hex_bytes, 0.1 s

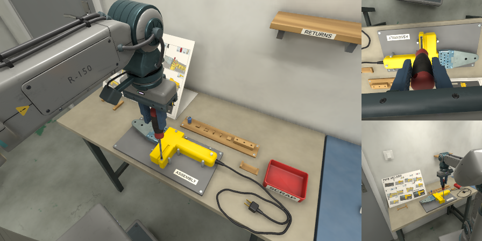R -74 350 318, 0 100 0, -87 0 49, 32. Camera 567, -2 74 67, 100 3 0

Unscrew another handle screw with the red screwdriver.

8018097FF80A801532CA8
